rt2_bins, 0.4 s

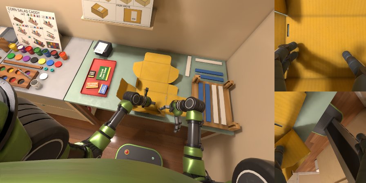R 362 -131 60, -36 16 -92, -76 -62 19, 126, tips 0 -88 138, 12 82 142, -12 83 141. L 478 38 22, 44 0 -90, -9 -100 -4, 100, tips 0 59 146, 12 -58 147, -12 -57 146. Base. Camera 92 14 891, 45 10 -89, 21 -98 0

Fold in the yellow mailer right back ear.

0 143 85 140 138 146 117 0 128 129 128 128 130 127 128 129 127 128 128 128 128 128 128 43 128 128 128 128 128 128 128 127 129 128 128 128
